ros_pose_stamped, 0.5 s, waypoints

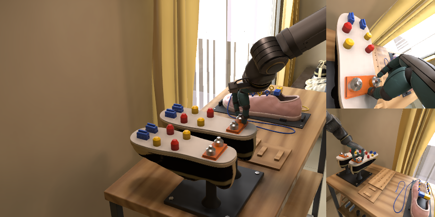R 481 52 180, -1 0 -100, 70 -71 -1, 17, tips 14 19 105, 12 60 106, 6 37 57. Base. Camera 169 876 612, 50 -76 -42, -85 -53 -6
pose: {position: {x: 0.4806, y: 0.0519, z: 0.1800}, orientation: {x: -0.925, y: -0.380, z: 0.003, w: 0.002}}
gripper: {position: 0.0173}
thumb: {thumb_x: 0.0137, thumb_y: 0.0185, thumb_z: 0.1048}
index: {index_x: 0.0125, index_y: 0.0596, index_z: 0.1057}
middle: {middle_x: 0.0057, middle_y: 0.0372, middle_z: 0.0569}
base: {forward: 0.0000, left: 0.0000, turn_left: 0.000}

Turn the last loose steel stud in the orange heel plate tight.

pose: {position: {x: 0.4789, y: 0.0508, z: 0.1800}, orientation: {x: -0.679, y: -0.734, z: 0.001, w: 0.001}}
gripper: {position: 0.0180}
thumb: {thumb_x: 0.0131, thumb_y: 0.0185, thumb_z: 0.1048}
index: {index_x: 0.0125, index_y: 0.0597, index_z: 0.1057}
middle: {middle_x: 0.0047, middle_y: 0.0372, middle_z: 0.0614}
base: {forward: -0.0003, left: -0.0003, turn_left: 0.000}
